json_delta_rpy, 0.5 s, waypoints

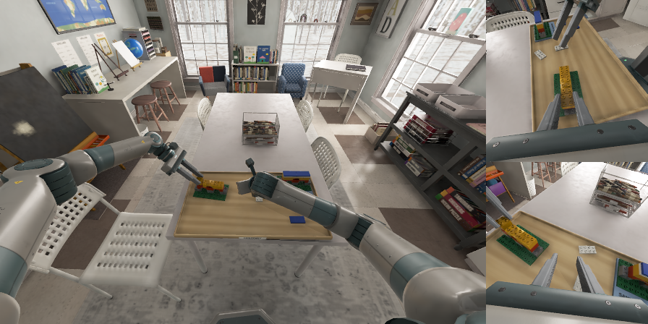R 650 -71 92, 65 13 -75, 21 -98 0, 48. L 701 151 89, -15 -63 -76, -97 24 0, 30. Base. Camera 139 -8 711, 73 -7 -68, -9 -100 0

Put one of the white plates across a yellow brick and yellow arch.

{"right": {"position": {"x": -14.5, "y": -61.4, "z": -32.1}, "rotation": {"roll": 0.2, "pitch": 0.1, "yaw": -18.2}}, "left": {"position": {"x": -0.2, "y": 0.6, "z": 0.2}, "grip": 0.00}, "base": {"forward": 0.1, "left": 0.0, "turn_left": 0.0}}
